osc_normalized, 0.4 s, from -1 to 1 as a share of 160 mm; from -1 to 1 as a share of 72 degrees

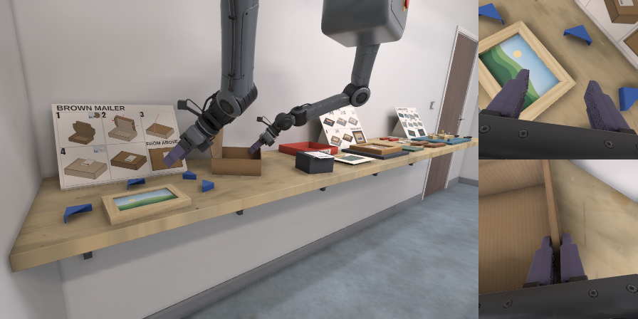R 467 -56 952, 58 42 -70, 59 -80 0, 13. L 342 472 1021, 63 35 -70, 49 -87 1, 74. Base. Camera -239 866 1179, 63 -74 -23, -76 -65 2

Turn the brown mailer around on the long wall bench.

[-0.398, 0.005, 0.002, 0.003, 0.006, -0.370, 1.00, 0.000, 0.000, 0.000, 0.000, 0.000, 0.000, -0.57, 0.000, 0.000, 0.000]
